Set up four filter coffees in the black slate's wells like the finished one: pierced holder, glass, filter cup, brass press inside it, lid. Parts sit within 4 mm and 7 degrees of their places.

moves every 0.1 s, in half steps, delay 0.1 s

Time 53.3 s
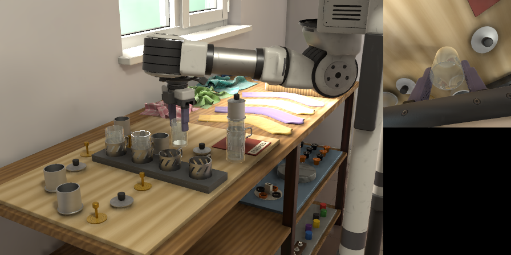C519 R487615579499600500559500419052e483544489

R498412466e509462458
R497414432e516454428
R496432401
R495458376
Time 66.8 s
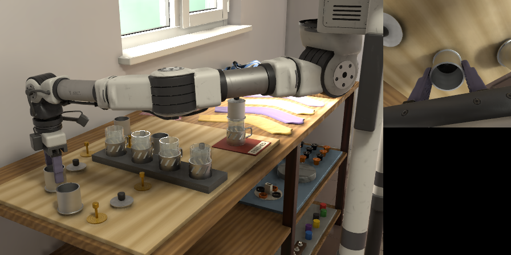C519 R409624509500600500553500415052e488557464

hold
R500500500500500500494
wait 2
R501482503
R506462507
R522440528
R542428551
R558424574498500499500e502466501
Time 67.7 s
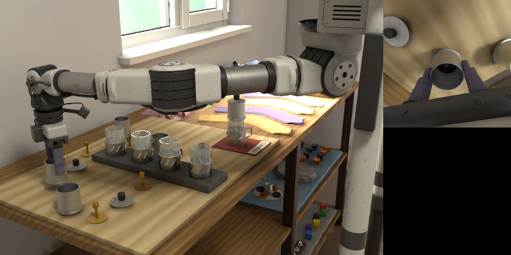C519 R411617512499600500553500415052e488553463

R570428586
R576432596
R578434597
R579440599
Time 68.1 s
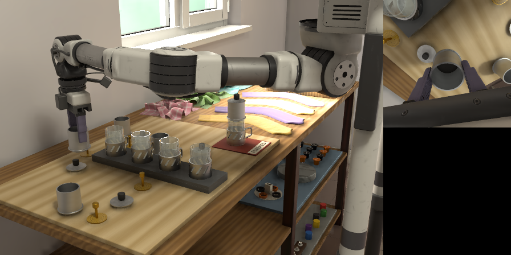C519 R424602529499600499553500415052e488546464

R577446599
R573458594
R565472582
R548494558
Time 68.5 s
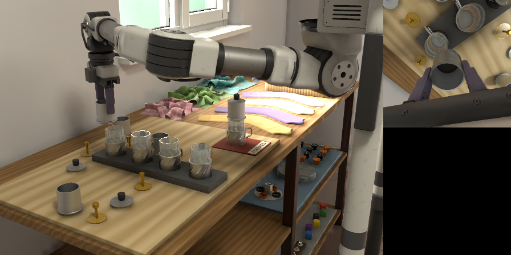C519 R440590549499600500553500415052e486539472

R528512535
R511514514
R503506504
hold
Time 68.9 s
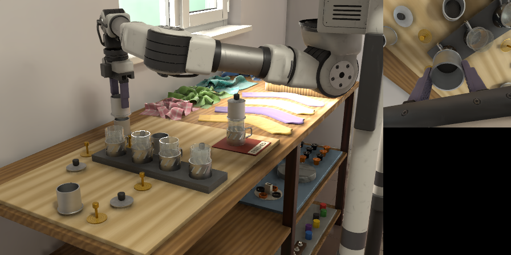C519 R446591558500600500553500415052e485538476

hold
R484508492
R472518484
R470530484
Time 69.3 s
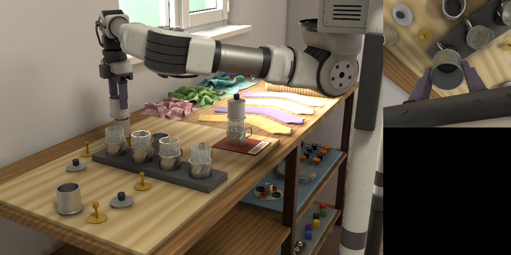C519 R445592557500600500553500415052e485539476

R478536490
R489536495
R496528498500500500512
R500516500
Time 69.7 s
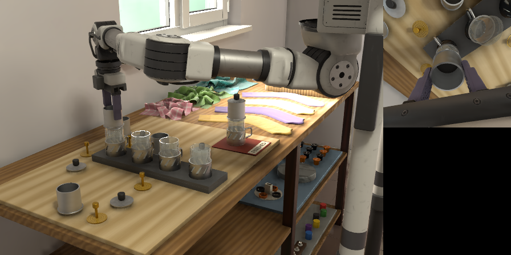C519 R441599555500600500553500415052e485542476

hold
R500502500
hold
hold
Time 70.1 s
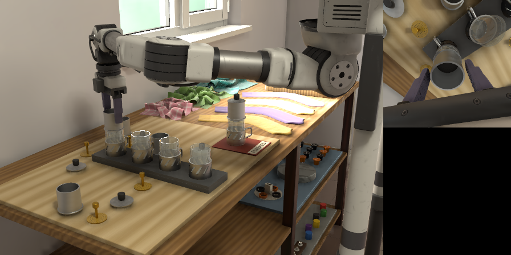C519 R441600555500600500553500415064e485543476

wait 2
R500482500
R500464500500500500507
R500446509
R500442522
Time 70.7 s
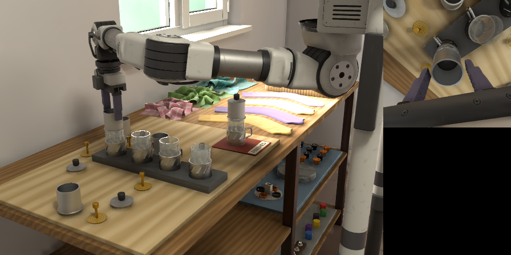C519 R441597555500600500553500415064e485542476

R499458557
R499482590
R497506618
R496522631
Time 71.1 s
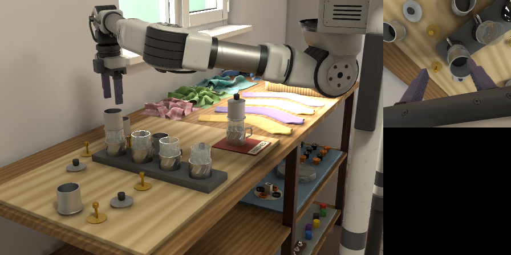C519 R441589566500600500553500415071e484538487

R497534636
R497544632501500503500
R496558615
R498568592
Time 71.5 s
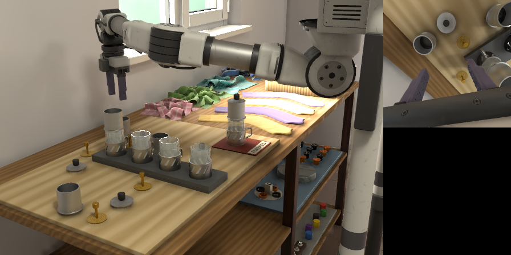C519 R440595593500600500553500415071e485542515

R497562558
R496548527
R497526507
R499510502
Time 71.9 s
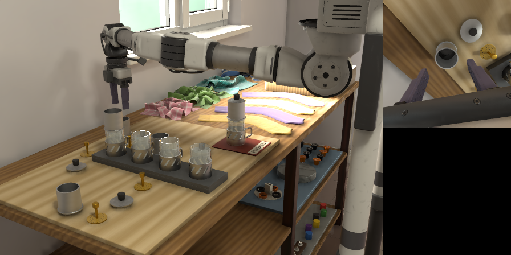C519 R439607606500600499553500415071e490549531

hold
hold
R501514498
R501530498
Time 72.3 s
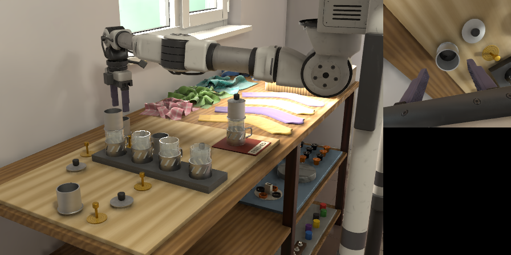C519 R439608606499600500553500415071e490549531

R501552498
R502564501
R502560501
R500544500500500500477
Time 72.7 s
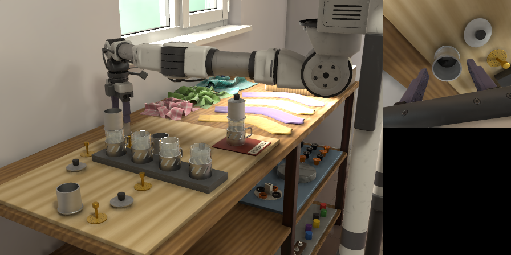C519 R440619606499600500553500415071e490554531

R500522500
R500510500
hold
hold
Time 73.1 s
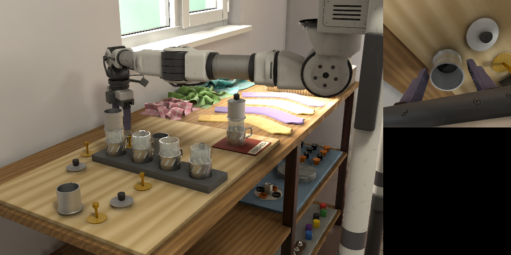C519 R440624606499600500553500415064e490557531

hold
hold
hold
R500498500500500500494
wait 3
R501482498
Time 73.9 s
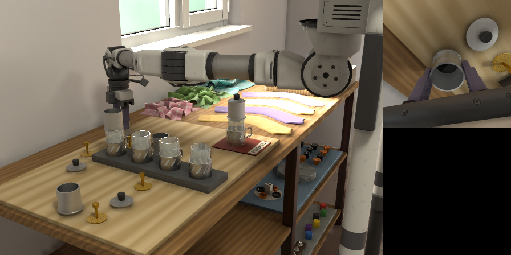C519 R440623606499600500553500415052e490557531

R503462493
R513438468
R527426438
R538424405e463460367
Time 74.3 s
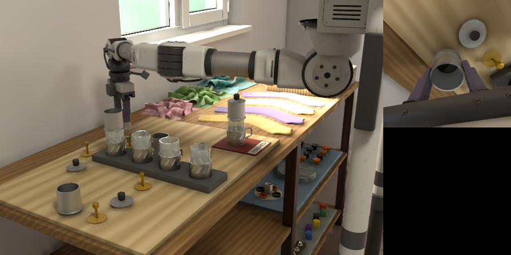C519 R441615602499600500553501415052e488553526

R547434387499500497500
R552448376
R554454373
R555458369
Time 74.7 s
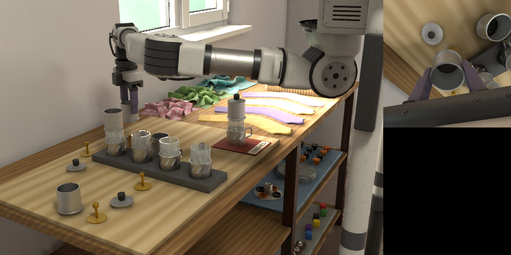C519 R451602580499600500553501415052e483545498

R555462371
R553464379
R547468392
R535476417
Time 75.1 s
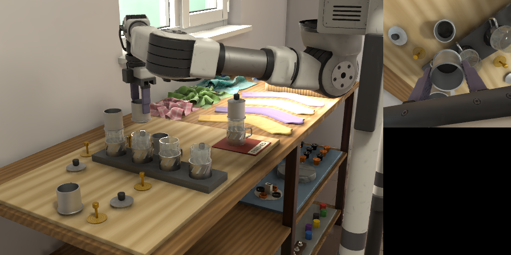C519 R462594555499600500553501415052e487539470

R524484445
R512492475
hold
R500500500
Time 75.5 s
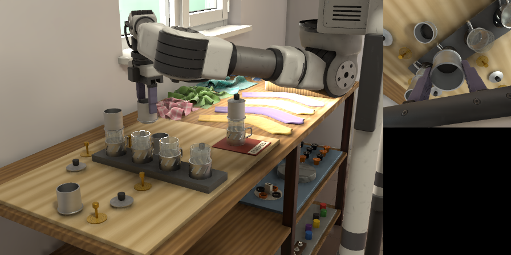C519 R466591545500600500553500415052e492537458

hold
R497502496
R485508490
R471518486
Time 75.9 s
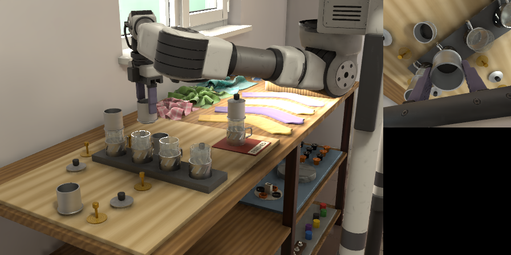C519 R466591544500600500553500415052e492537458

R473530487
R480536491
R489534495
R496526498502500501512
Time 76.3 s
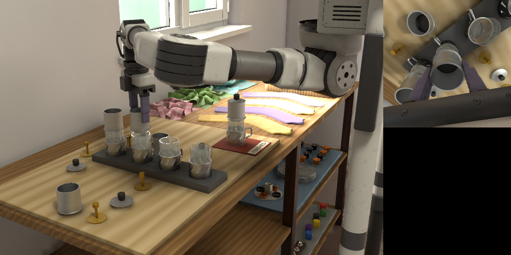C519 R461597542500600500553500415052e492540456

R500516500
R500506500
R500502500
hold
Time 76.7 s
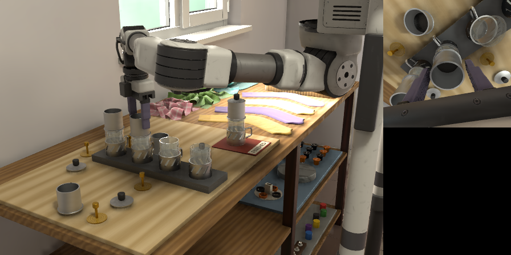C519 R461600542499600500553501415064e492542456

hold
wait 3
R500484500e499498502
R502466501500500500507e500488504
R503444504e501476507
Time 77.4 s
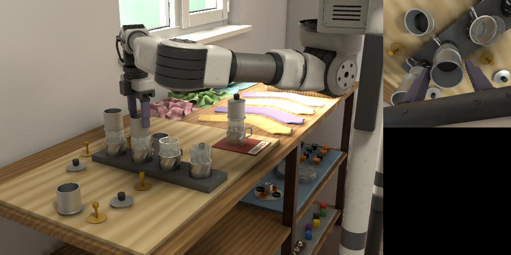C519 R461598542499600501553501415064e492542456

R506434510499506502500e500470513
R518442528500534500500
R527462546500564500500
R530484554500586500500
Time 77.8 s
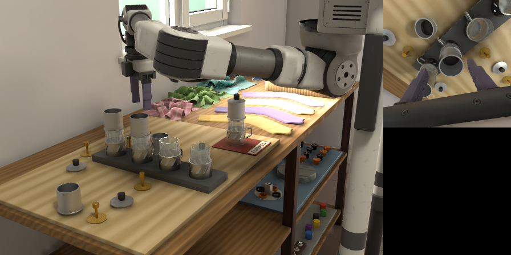C519 R463586546499600500539501408071e492537458

R529496551500594500500
R527510546500598500500
R525518541500598500500
R521530534500598500500
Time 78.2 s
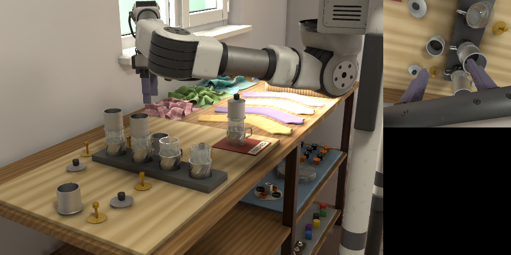C519 R469586556499600500474500404071e488538467

R516538527501598498500
R512546521503598499500
R510550516503598499500
R507556512502598501500
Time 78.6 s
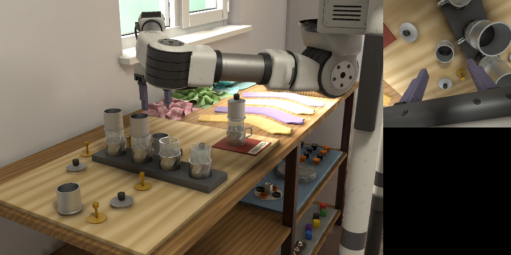C519 R472595562500600501418501443071e486545472

R505560509500594500500
R504554506500570500500
R502542501500544500500
R500524500502522501500
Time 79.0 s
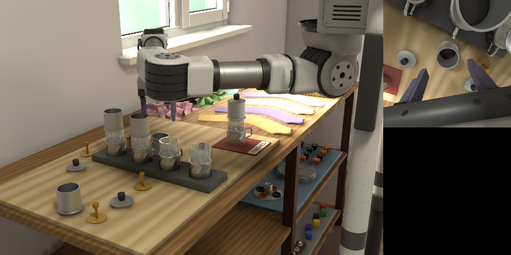C519 R473606563500600500400500497071e485552473

hold
hold
hold
R500512500
R498530499499500502500
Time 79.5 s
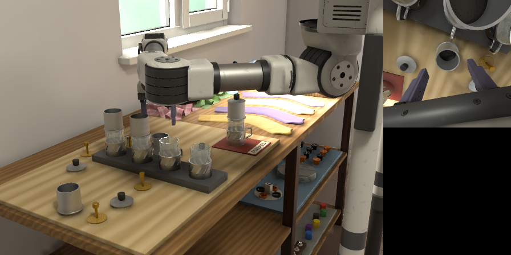C519 R473608563500600501400500504071e485553473

R499552497
R501562498499500502500e500534504
R500556500e501536503
R500542500500500500477e501524503
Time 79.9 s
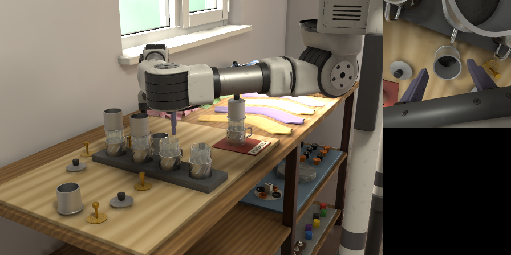C519 R473617563499600500400499504071e485558473

R500522500
R500510500
hold
hold
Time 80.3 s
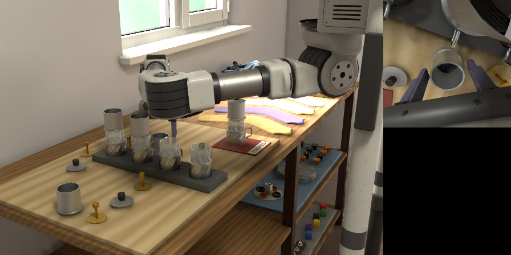C519 R473623563499600500400499504063e485561473

R500500500
hold
R500500500500500500494
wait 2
R500486500
R500466500
R501434498
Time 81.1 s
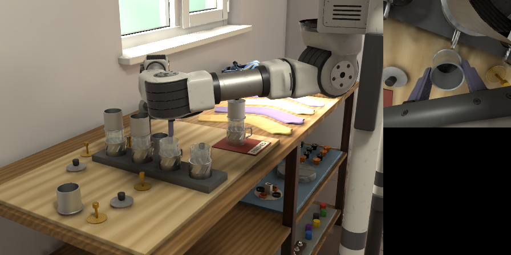C519 R473622563499600500400499504052e485561473

R501410494
R502388487
R502380481
R506380468e509446480
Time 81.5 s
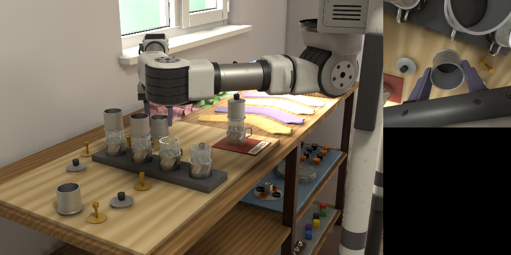C519 R473605562499600500400499503052e485552471

R509394453e519436460
R509422434e530432441
R512454419
R516490401498500499500
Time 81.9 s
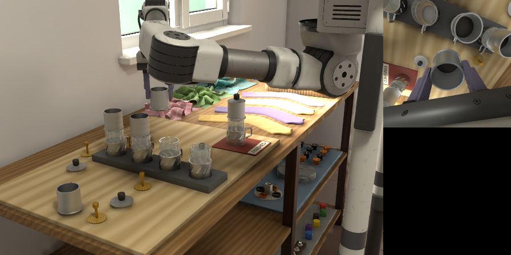C519 R475583553499600501400499504052e489538463

R519516390
R518532391
R516536406
R511534434
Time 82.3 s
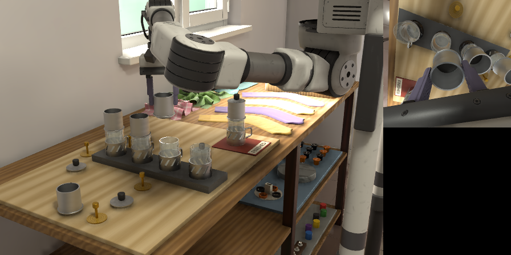C519 R479585531499600500400499504052e499540444

R507528461
R503516484
R500506496
hold
